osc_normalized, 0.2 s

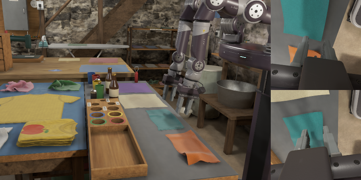R 445 -101 75, 19 3 -98, -98 -1 -19, 32. L 446 99 77, 19 -2 -98, -98 2 -19, 32. Base. Camera 897 1111 486, -21 -94 -28, -98 21 3

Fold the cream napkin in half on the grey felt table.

[0.000, 0.004, 0.006, -0.002, 0.004, -0.001, 0.32, 0.001, -0.004, 0.003, 0.000, 0.000, 0.000, 0.32, 0.000, 0.000, 0.000]
